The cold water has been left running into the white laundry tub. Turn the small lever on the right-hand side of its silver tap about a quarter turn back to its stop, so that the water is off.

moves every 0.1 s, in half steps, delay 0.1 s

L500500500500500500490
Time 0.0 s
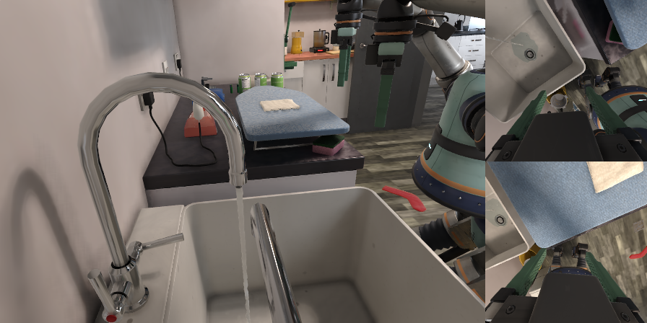C525 R570543468501600500541499591080e631504497 L566548396500600500541500591080e614507344

L488502497500498504500
L471504492500494511486
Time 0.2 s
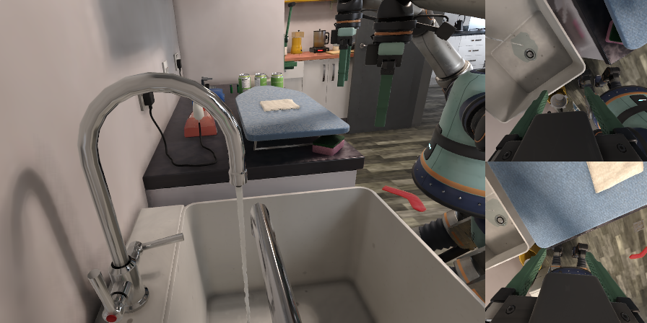C525 R570543468501600500541499591080e631504497 L566548396499600500541500591070e613507344

L451508483500488520500
L433512477501484527489
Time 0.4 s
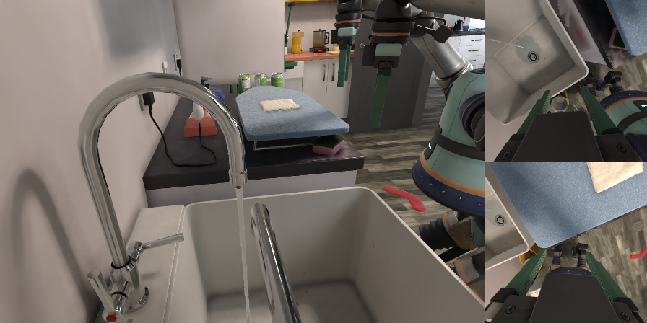C525 R570543468501600500541499591080e631504497 L562549394494600500538502593060e613507344

L425516476502482531500
L422516474501482533489
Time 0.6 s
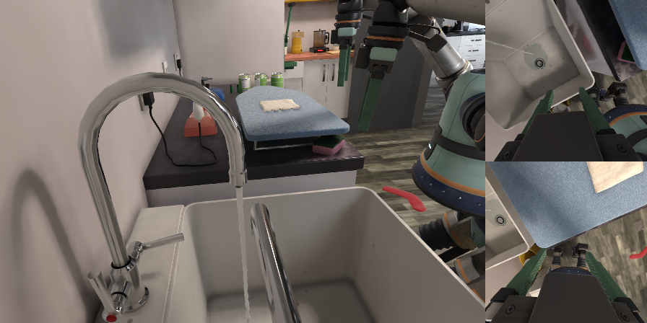C525 R570543468501600500541499591080e631504497 L554550392483599500531505595050e613509343

L424516475502482531500
L422518474502480531489
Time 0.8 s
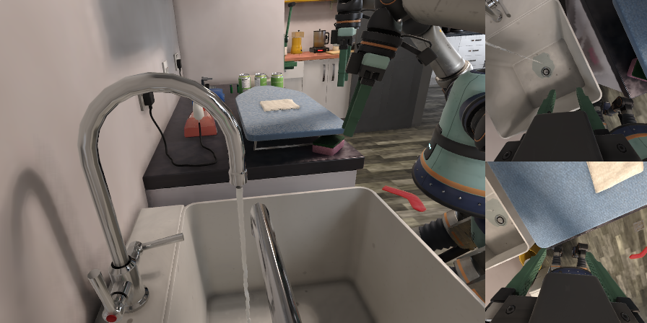C525 R570543468501600500541499591080e631504497 L546552389472596499524508597040e613511341

L422520474501480533500
L424522473499482532489
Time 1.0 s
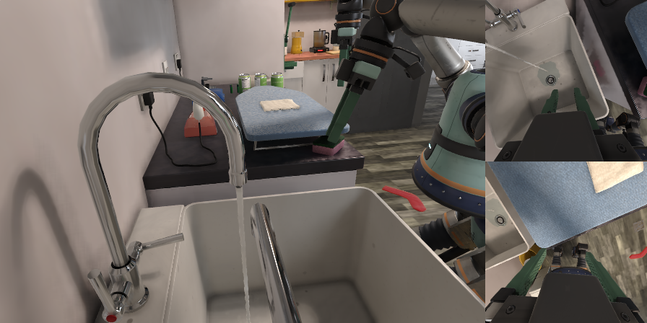C525 R570543468501600500541499591080e631504497 L537554386461592497515510598030e612512340

L424524473500482530500e495508496
L424524473502482531488
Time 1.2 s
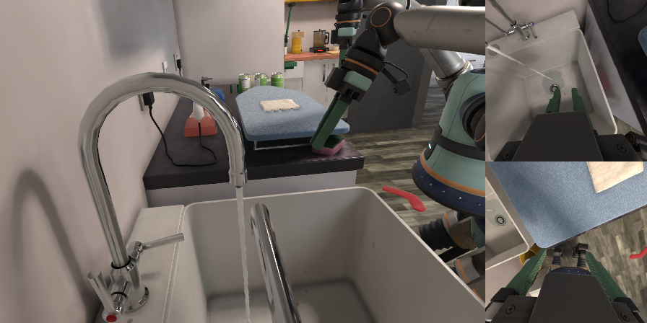C525 R570543468501600500541499591080e631504497 L529557383450587494507511599020e611514339

L425524472501482533500
L425528472501482533489
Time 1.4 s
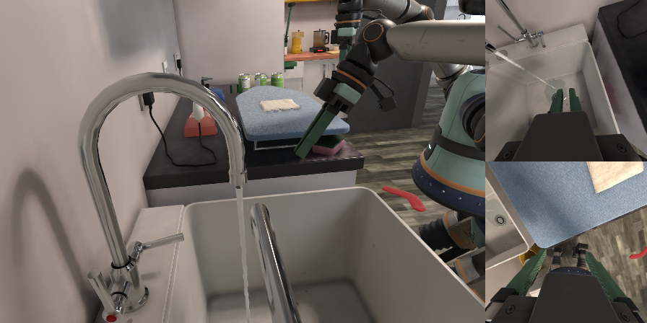C525 R570543468501600500541500591080e631504497 L520559380441580491499511599009e610514339

L425528472499482532500
L425530472499480532500
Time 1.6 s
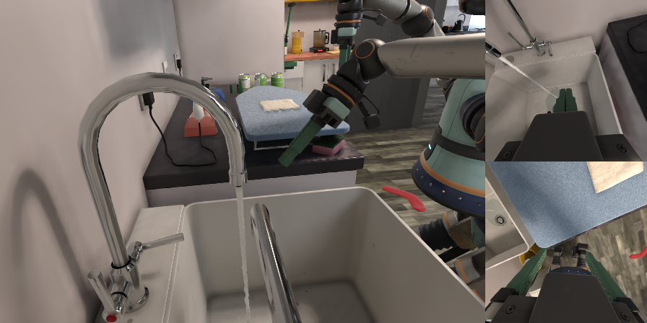C525 R570543468501600500541499591080e631504497 L512563377433573487491510599000e608516339

L425532472502480531500
L427532472502482531500
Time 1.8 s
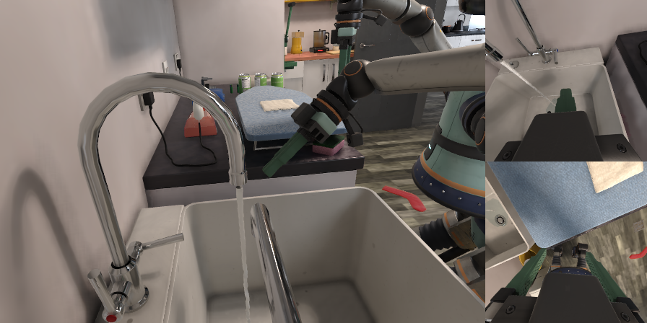C525 R570543468501600500541499591080e631504497 L504566374426564481483509598000e605516340

L430532471501482533500
L431532472502482531500
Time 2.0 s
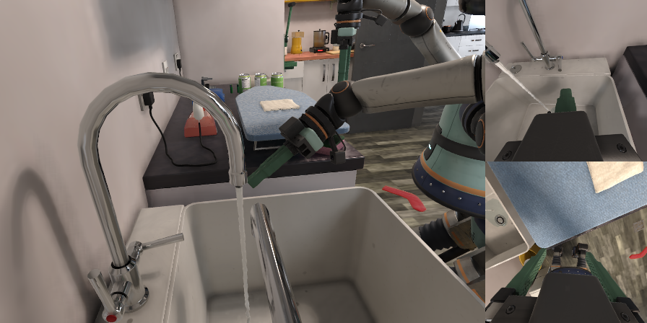C525 R570543468501600500541499591080e631504497 L494571370419553475474505596000e597519343

L443528475501486527500
L458522482500488520500
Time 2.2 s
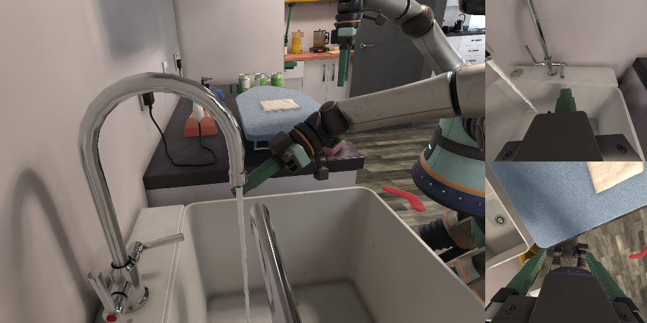C525 R570543468501600500541499591080e631504497 L489574368416547472469502595000e594521344

L474512489499492513500
hold
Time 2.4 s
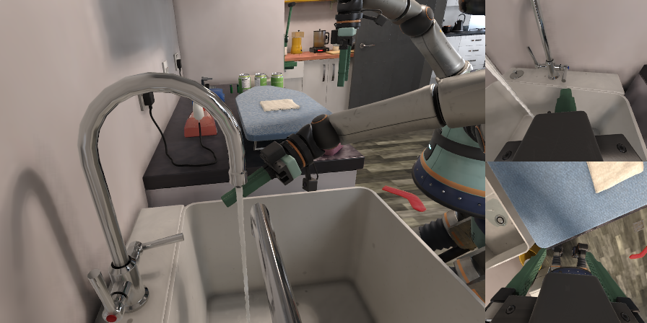C525 R570543468501600500541499591080e631504497 L485576367415542469466500594000e590523345

hold
hold
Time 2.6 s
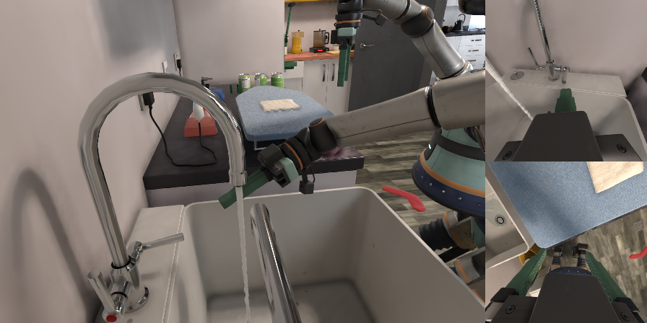C525 R570543468501600500541499591080e631504497 L484576366414541468465500594000e589524346

L498504499
L486520492499500502500
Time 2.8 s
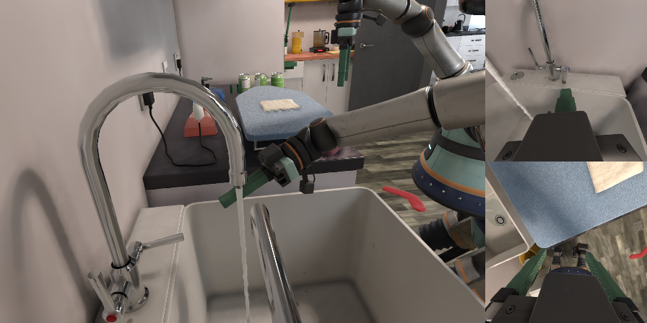C525 R570543468501600500541499591080e631504497 L484576366414541468465500594000e589524346

L471536485498500504500
L459552478498500504500
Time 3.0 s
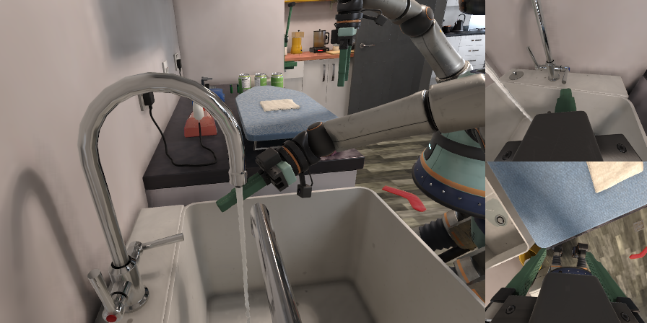C525 R570543468501600500541500591080e631504497 L482579365414540468465500594000e588525346

L452558475499500506500
L451556477499502506500
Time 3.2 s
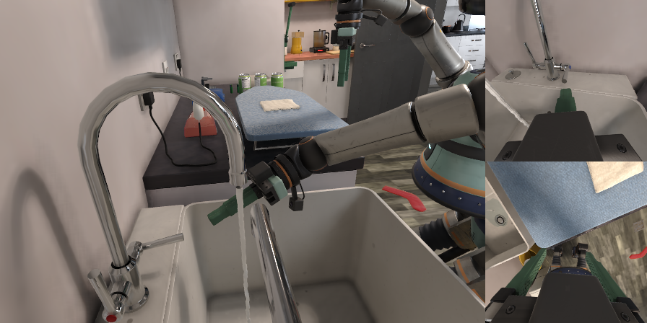C525 R570543468501600500541499591080e631504497 L477585363414538467465500594000e584528348

L453546477498502505500
L457530483498500505500
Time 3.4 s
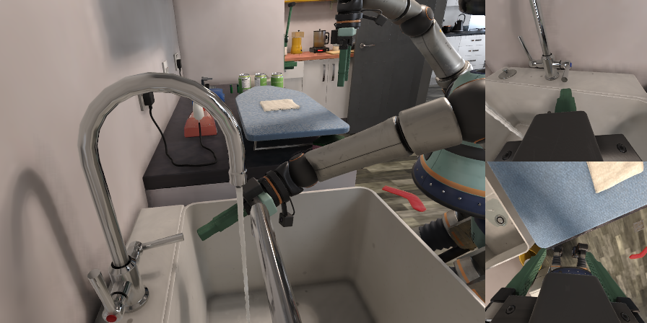C525 R570543468501600500541499591080e631504497 L472591360413536468465500594000e580532350

L461514489
L466498492
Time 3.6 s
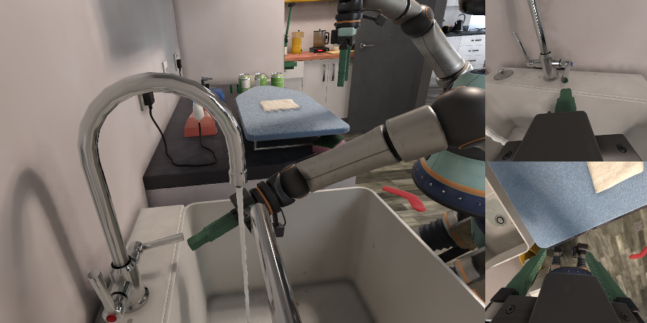C525 R570543468501600500541499591080e631504497 L467594358412535467465500594000e577535353

L475486491
L486474496
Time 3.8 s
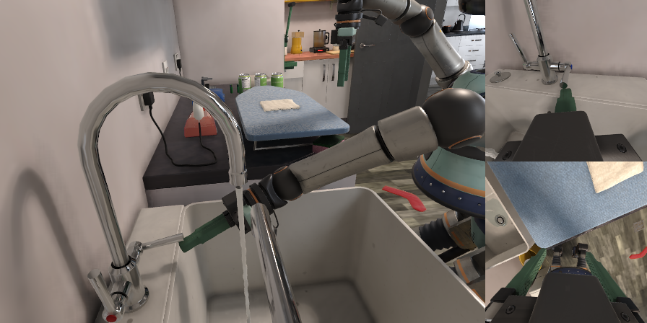C525 R570543468501600500541499591080e631504497 L464593357412534467465500594000e575536355

L492464499
L488448497
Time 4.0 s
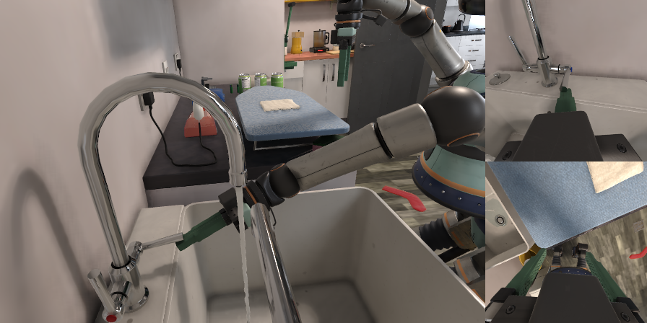C525 R569543468501600500541499591080e631504497 L463592357412536468465500594000e575535356

L484442497498502504500
L476446496
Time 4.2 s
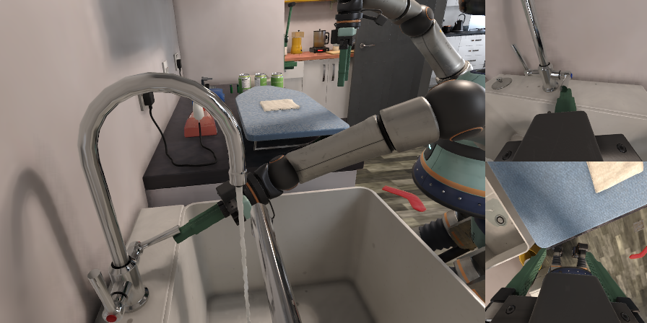C525 R570543468501600500541499591080e631504497 L462587357412535468465500594000e575533356

L467446494498502504500
L461454494498502504500
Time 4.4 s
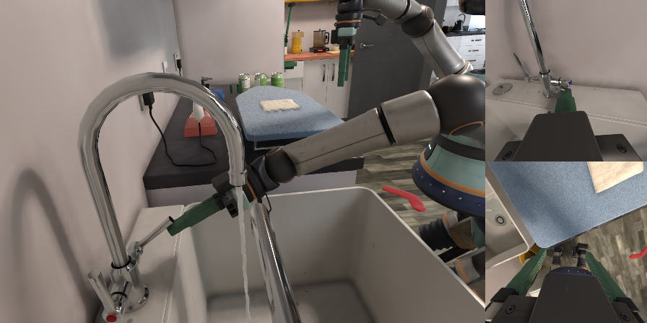C525 R570543468501600500541499591080e631504497 L460582357412535469466500594000e576531357

L458462492498502504500
L458472492
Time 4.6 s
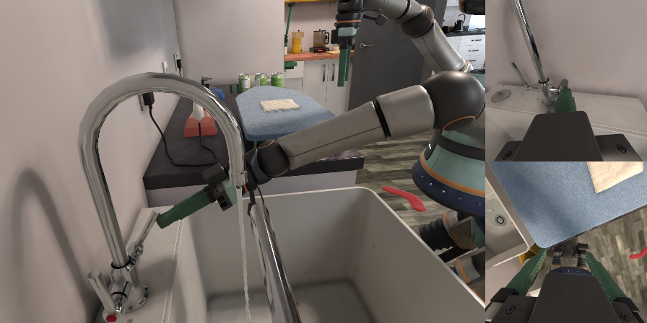C525 R570543468501600500541499591080e631504497 L456578357411535469467500594000e575530360

L461478494498502504500
L467486494
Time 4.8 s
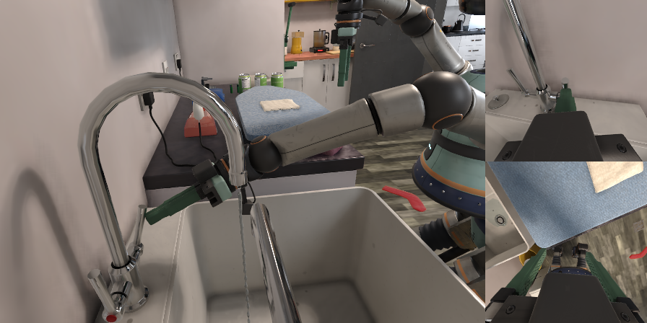C525 R570543468501600500541500591080e631504497 L452576356411534470468500595000e573531363

L472492494
L478494495
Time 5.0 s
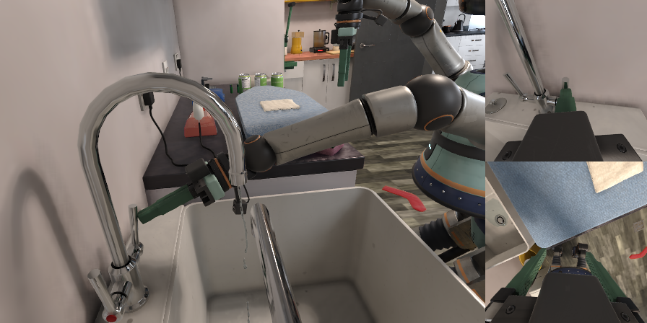C525 R570543468501600500541499591080e631504497 L449575356411534471469500595000e571532366

L485496495
hold
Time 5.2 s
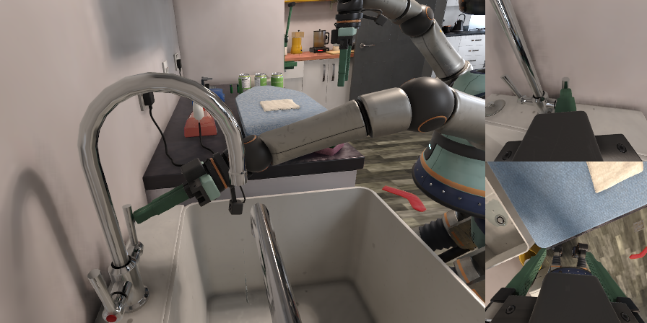C525 R570543468501600500541500591080e631504497 L448575356411534470469500595000e570533367

hold
hold
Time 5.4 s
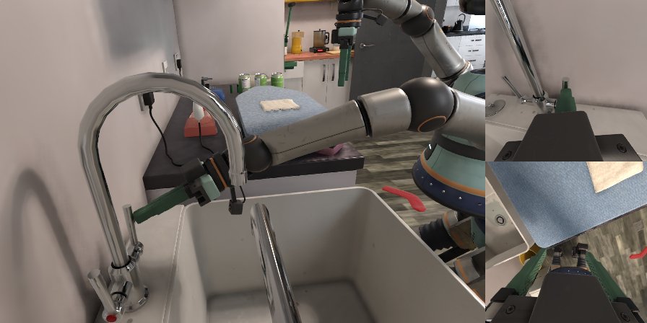C525 R570543468501600500541500591080e631504497 L448575356411534470468500595000e569534368

L507494503499500502510
L527490512499498502527
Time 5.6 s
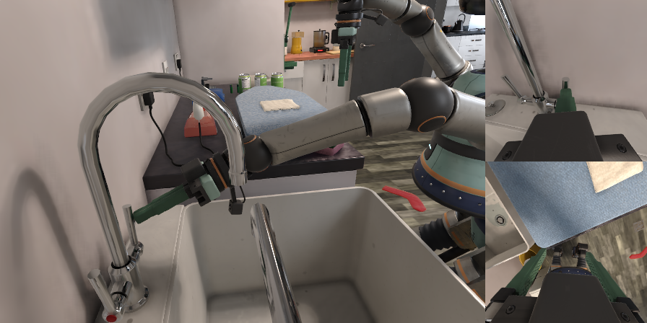C525 R570543468501600500541500591080e631504497 L448574356410533470468500595000e569534368

L552492521e532468462
L567488527501498498536e541466452
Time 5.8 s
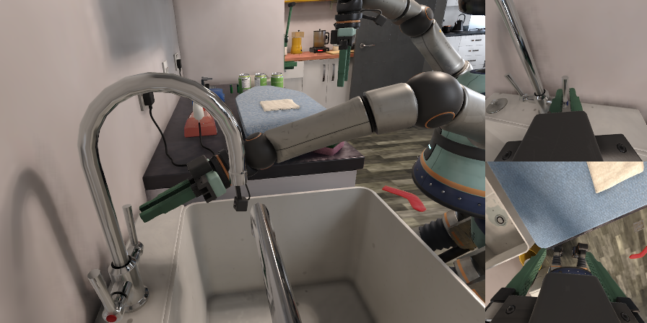C525 R569543468501600500541499591080e631504497 L452573358411533470468500595017e571531366

L571488531501498498500
L571488531501498498538
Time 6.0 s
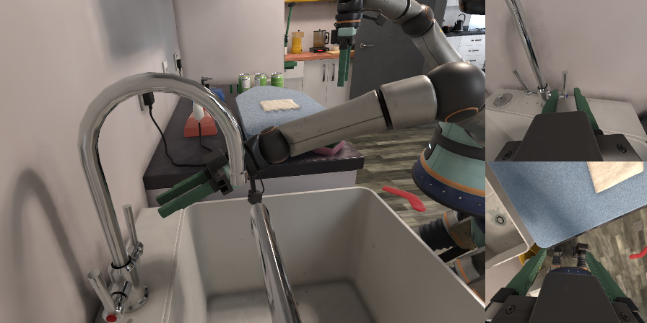C525 R570543468501600500541499591080e631504497 L459572361411533469467500594035e576527360

L563490525
L552492521501498498531
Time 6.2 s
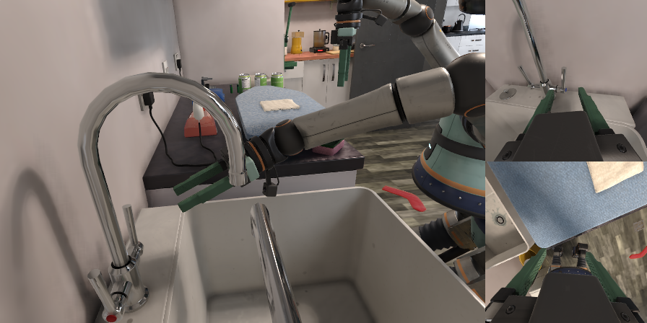C525 R570543468501600500541499591080e631504497 L467570364411534469467500594053e580524356

L537496514
L522498510500498500500
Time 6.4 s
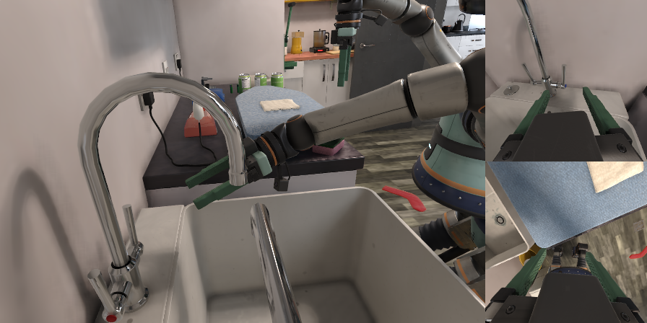C525 R570543468501600500541499591080e631504497 L472570366412534468466500594071e583522354

L511500505
hold
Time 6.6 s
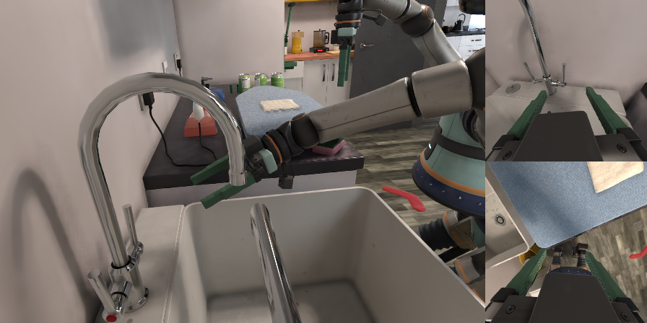C525 R570543468501600500541499591080e631504497 L474569367412534468465500594080e584521353

hold
hold
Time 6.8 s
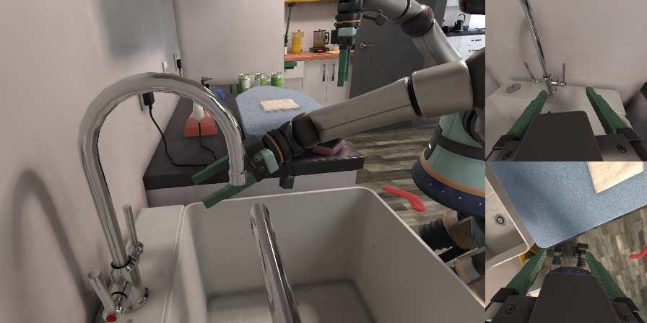C525 R570543468501600500541499591080e631504497 L474569367412534468465500594080e584521353

hold
hold
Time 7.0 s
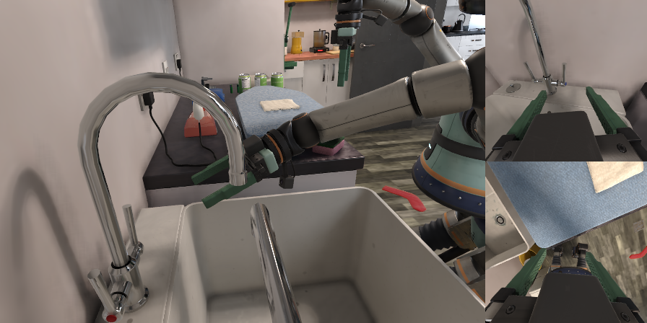C525 R570543468501600500541499591080e631504497 L474569367412534467465500594080e584521353

hold
hold
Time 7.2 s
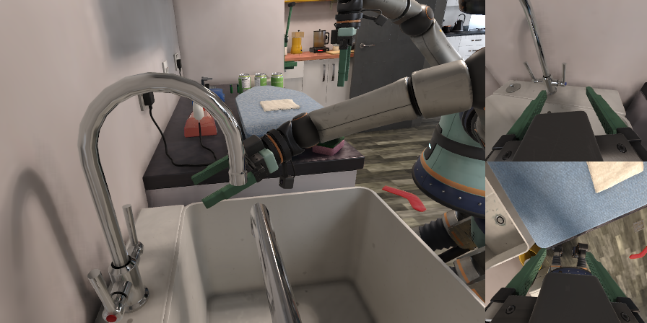C525 R570543468501600500541499591080e631504497 L474569367412534467465500594080e584521353

hold
hold
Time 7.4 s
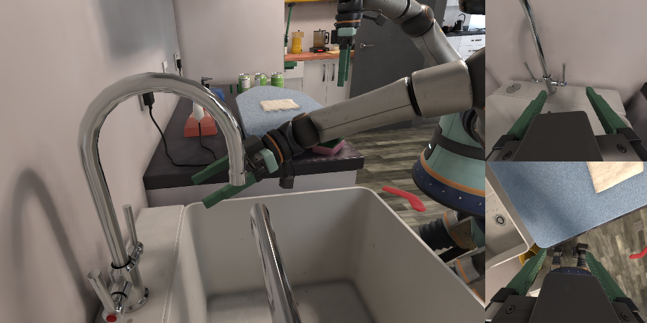C525 R570543468501600500541499591080e631504497 L474569367412534467465500594080e584521353

hold
hold
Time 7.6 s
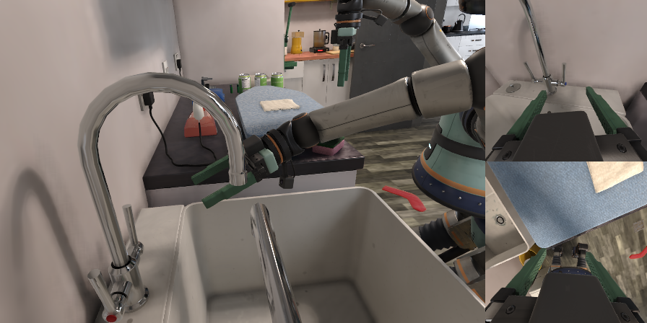C525 R570543468501600500541499591080e631504497 L474569367412534467465500594080e584521353

hold
hold
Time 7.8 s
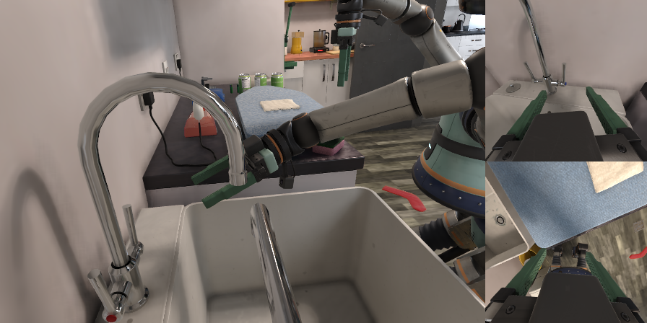C525 R570543468501600500541499591080e631504497 L474569367412534467465500594080e584521353

hold
hold
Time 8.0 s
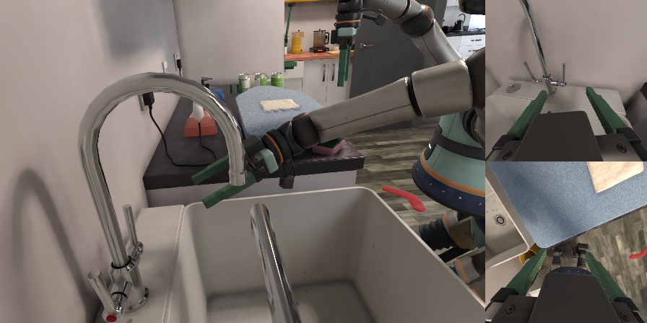C525 R570543468501600500541499591080e631504497 L474569367412534467465500594080e584521353

done
